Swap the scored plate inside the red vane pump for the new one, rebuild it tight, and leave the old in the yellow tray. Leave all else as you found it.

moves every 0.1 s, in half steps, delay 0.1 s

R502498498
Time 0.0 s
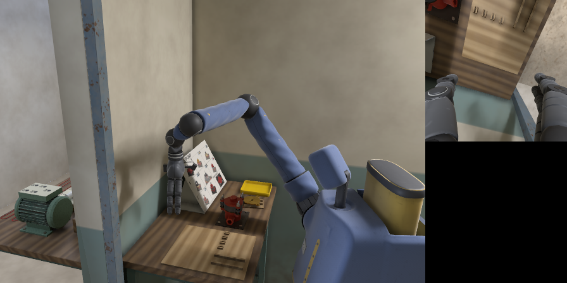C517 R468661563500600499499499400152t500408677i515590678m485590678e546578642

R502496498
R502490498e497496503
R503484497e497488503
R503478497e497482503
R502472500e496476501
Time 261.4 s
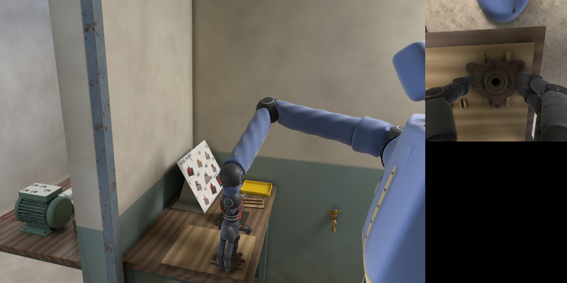C517 R524712536499600499462499407086t500443677i515552678m485552678e569577621

hold
Rt500519498i500484498m500484498
hold
Ri500484498m500484498
hold
R502496498
R502488498
R502476498
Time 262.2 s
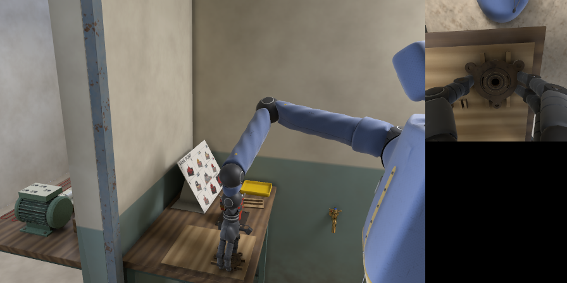C517 R524712536500600499462499408083t500444677i515550678m485550678e569577621

R502462498
R502454498
R500458498
R499470496
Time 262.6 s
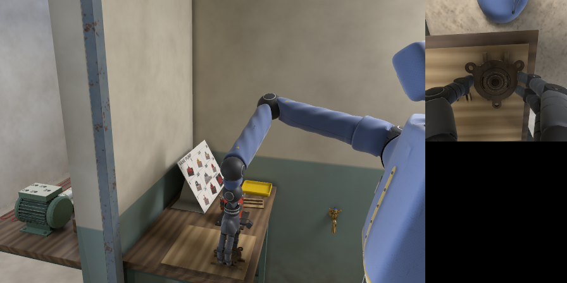C517 R524704536499600499462499407083t500444677i515550678m485550678e571572622

R501484496
hold
hold
R505490513500502500500e513492514
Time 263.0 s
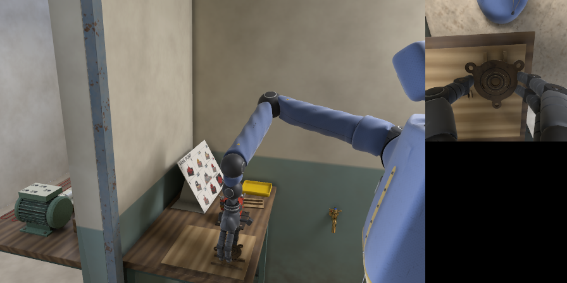C517 R524702536499600499462499408083t500444677i515550678m485550678e571571622

R511480532500504500500e529486529
R519468559500508500500e551482548
R526460584498510498500e576482568
R530452604497512497500e594478578
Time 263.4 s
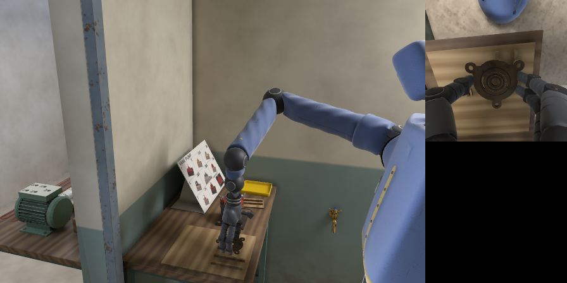C517 R528697549500600498457498410083t500444677i515550678m485550678e582567632

R533446616498516498500e607474577
R535446617500516498500e610476573
R534446620499516496500e610480564
R536450619499516496500e611486558
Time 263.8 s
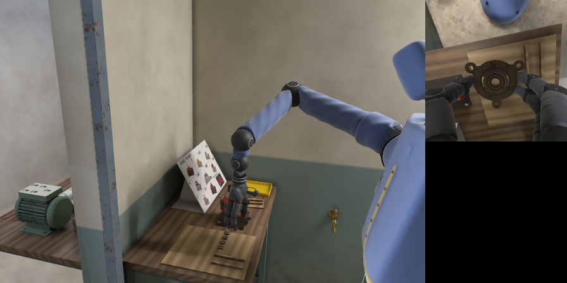C517 R535686575501600496447497415083t500444677i515550678m485550678e607561648

R536456621499516496500e609492552
R535466625499516496500e601502544
R535476627499516496500e598506538
R537486627499516496500e591510532
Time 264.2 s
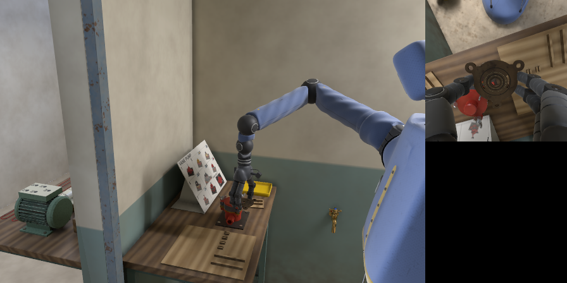C517 R544679603502600493437496423083t500444677i515550678m485550678e631561659

R535492627501516496500e584514527
R536494629501516496500e576518523
R538498629501518496500e572520519
R535502627502518498500e558520514
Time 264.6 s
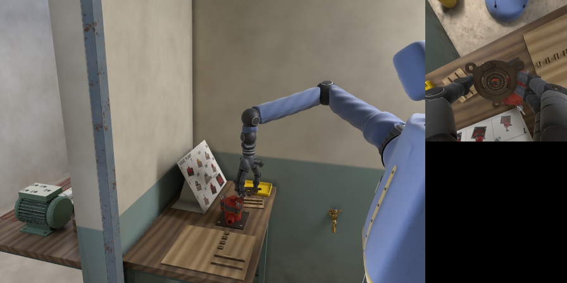C517 R552679632504600491427497432083t500444677i515550678m485550678e650564664

R535510627501516496500e550520512
R535520625499516496500e539518508
R534530622501516496500e528518506
R534538622502516498500e515522505
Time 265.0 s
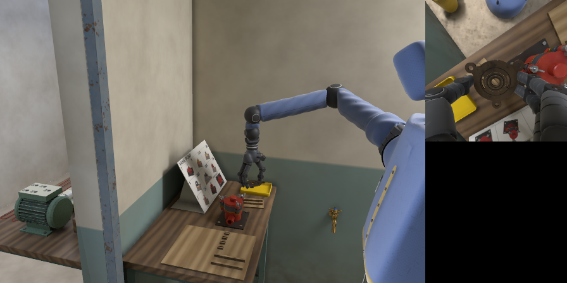C517 R560684661505599489419498441083t500444677i515550678m485550678e660569666

R534544620502514498500e509522504
R534546620502514498500e497524503
R533546618502516498500e484524501
R531540606503514495500
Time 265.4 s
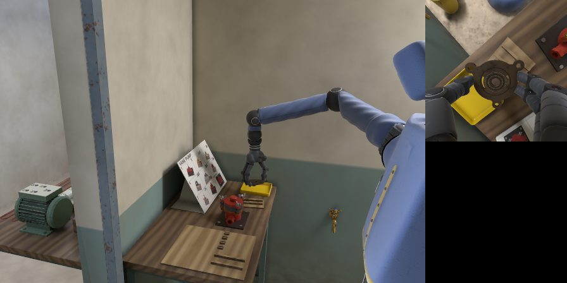C517 R568695688506599487413499451083t500444677i515550678m485550678e661573667

R526534593503512497500
R516522566504508499500
R510514539502504500500
R503502516502502500500
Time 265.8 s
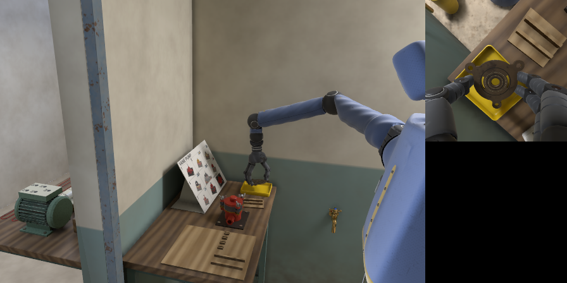C517 R572702704507599486410500457083t500444677i515550678m485550678e657577667

R500496502
hold
hold
R500510502
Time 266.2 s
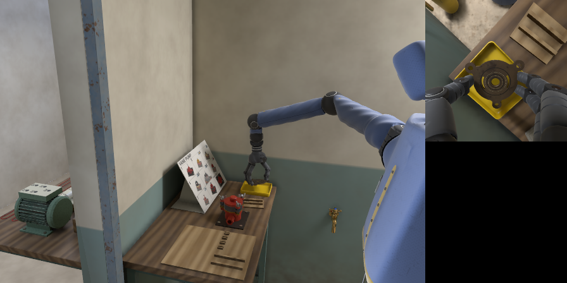C517 R573702704507599487410501457083t500444677i515550678m485550678e657577667

R502526508
R501536506
R500540500502500502500e479518498
R502530498
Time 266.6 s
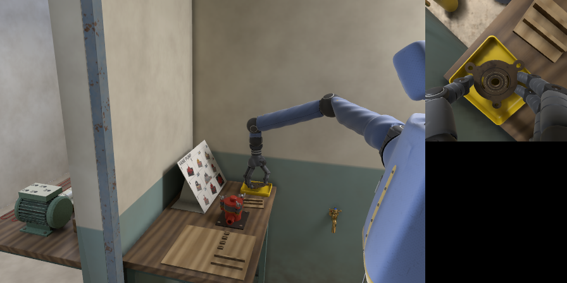C517 R572711706507599488410501457083t500444677i515550678m485550678e654580667

R502514498
R502502498
hold
R502498498500500500500
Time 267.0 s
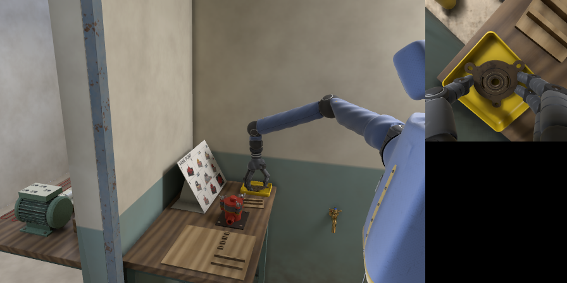C517 R572713706506599488410500457083t500444677i515550678m485550678e654581667

hold
R502500498t500514499i500488499m500488499
Rt500505500i500496500m500496500
Rt500499500i500501500m500501500
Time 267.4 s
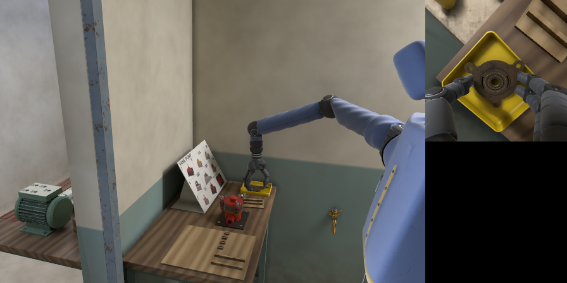C517 R572713706505599487410500457084t500443677i515550678m485549678e655581667

Rt500498500i500502500m500503500
Rt500498500i500504500m500504500
Rt500498500i500504500m500505500
Rt500501500
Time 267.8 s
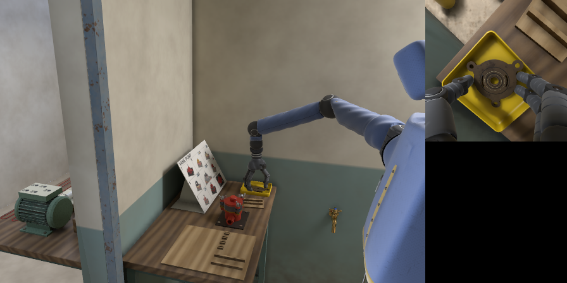C517 R572713706506599488410500457089t500440677i515553678m485551677e654581667

Rt500501500m500505501
Rm500505501
Rm500505501
Rm500505501
hold
Rm500505501
hold
hold
Rm500504500
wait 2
R502486498
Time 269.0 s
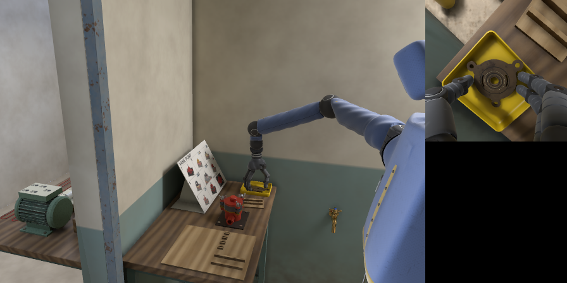C517 R572713706505599488410500457091t500441677i515554678m485555678e655581667

R503472495
R500450492502498500500i500503500
R499432488502494502500m500499500
R496424470505486503500m500499500
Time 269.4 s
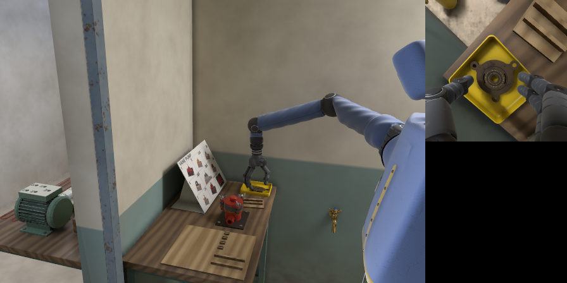C517 R572704705505599489411500455093t500441677i515556678m485558678e659578667

R492424453509478506500e529470500
R488430445512474508500
R489440447511474506500
R493458459507480505500
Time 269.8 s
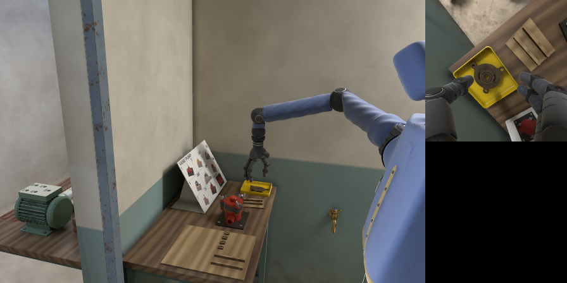C517 R569689695501600498420500440093t500441677i515557678m485557678e668572667

R494472473505488503500
R497486486
R499494494500498500500
hold
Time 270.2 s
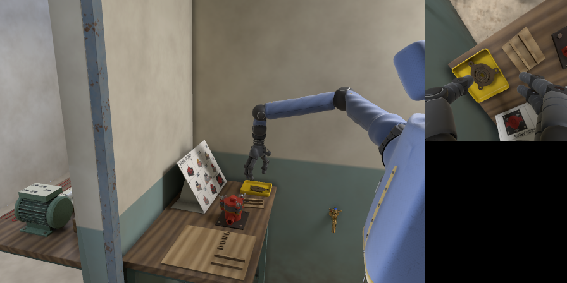C517 R568686692500600500424500435093t500441677i515557678m485557678e670571667

hold
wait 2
R502494498
hold
hold
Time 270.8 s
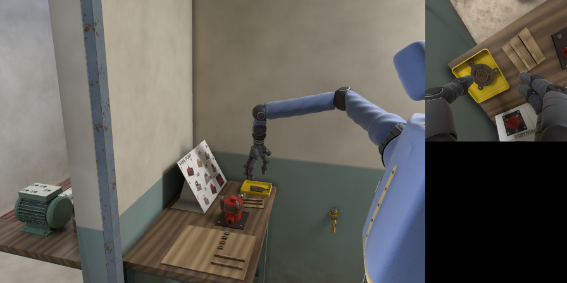C517 R568686692500600500424500435093t500441677i515557678m485557678e670571667

R503496495
hold
hold
R504508509500506500500
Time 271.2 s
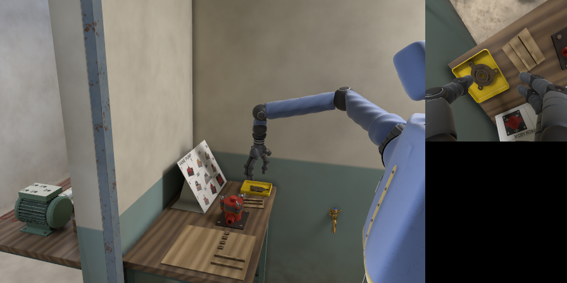C517 R569686691500600500424500435093t500441677i515557678m485557678e671571667

R507524523500514500500
R510540537500524502500
R512552547498530502500e490522502
R514556546498528502500e484520501
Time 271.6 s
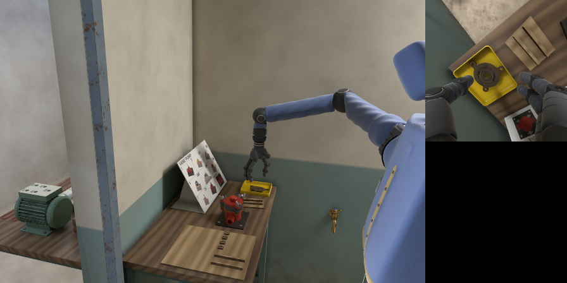C517 R571695700500600499414499449093t500441677i515557678m485557678e669574668

R512554536500522502500
R509550521502514502500
R503548505502506502500
R502542498e490534502
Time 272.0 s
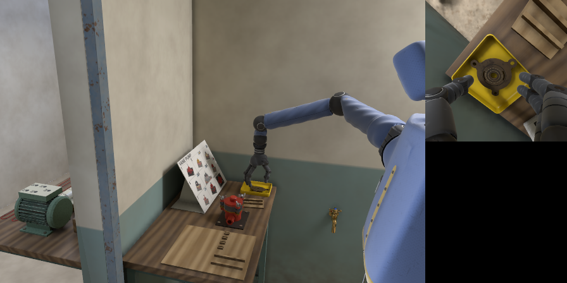C517 R572707705499600499409499459093t500441677i515557678m485557678e667579668

R502532498e492534502
R504520501e490518500
R505510505
R508502509
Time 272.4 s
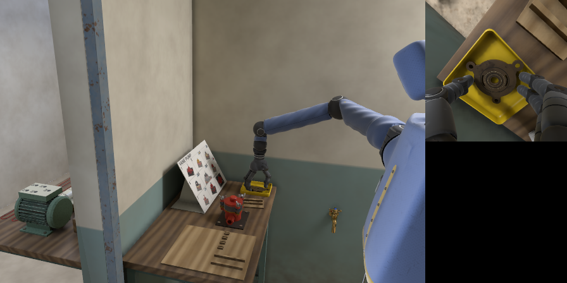C517 R573713706499600500409499459093t500441677i515557678m485557678e666583668

R510498510
R511496512
R511496512
hold
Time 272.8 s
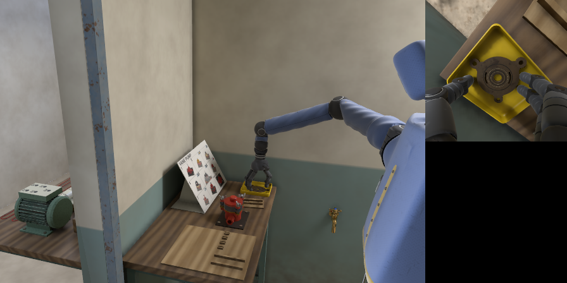C517 R575713709499600500409499459093t500441677i515558678m485557678e667583668

hold
hold
R501480496
R499462494
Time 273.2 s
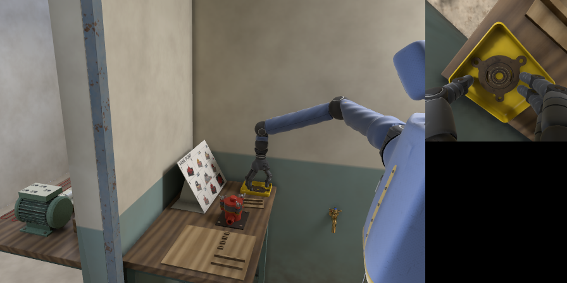C517 R575712709499600500409499459093t500441677i515558678m485557678e668583668

R497440488500498500500
R493424477500494500500
R488414453500486498500e502470498
R485414432502478498500
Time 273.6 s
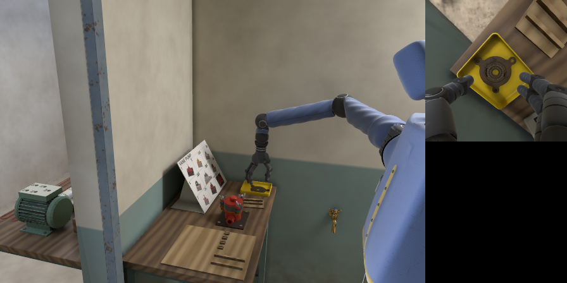C517 R573697704498600500411498454093t500441677i515557678m485557678e672578668

R482420424502474498500
R485430428499474496500
R489448447499480496500
R493468467498488498500
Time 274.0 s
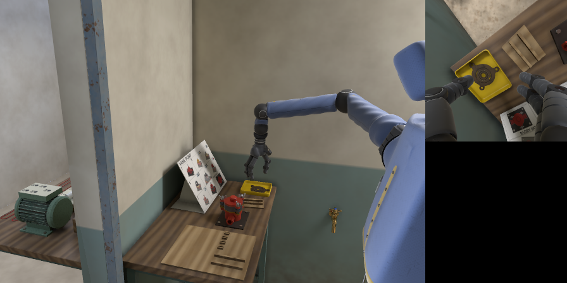C517 R569682690499600501421500439093t500441677i515557678m485557678e673573668

R496482482
hold
R501496496500500498500
hold
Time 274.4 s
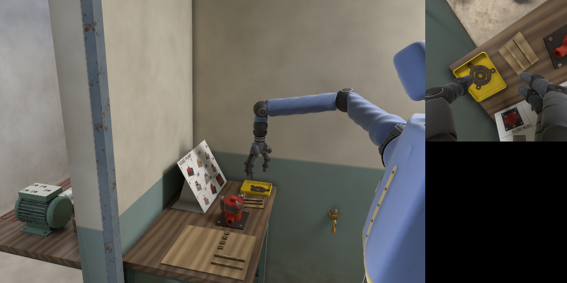C517 R569681688500600500422500437093t500441677i515557678m485557678e673573668

hold
hold
hold
hold
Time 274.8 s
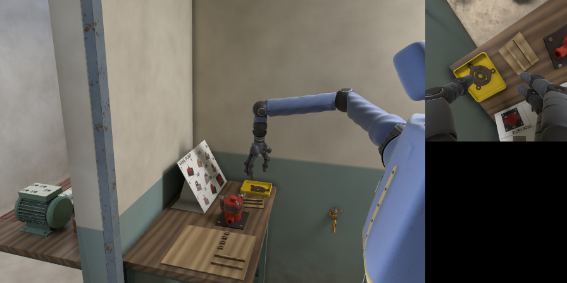C517 R569681688500600500422500437093t500441677i515557678m485557678e672573668

hold
hold
hold
hold
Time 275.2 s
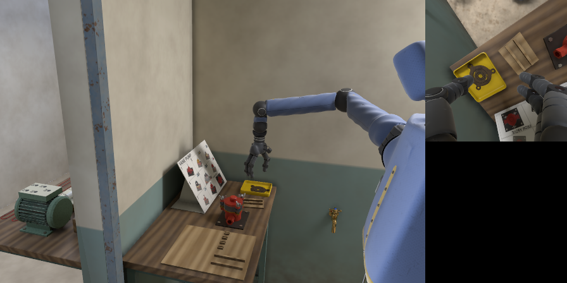C517 R569681688500600500422500437093t500441677i515557678m485557678e672573668

done
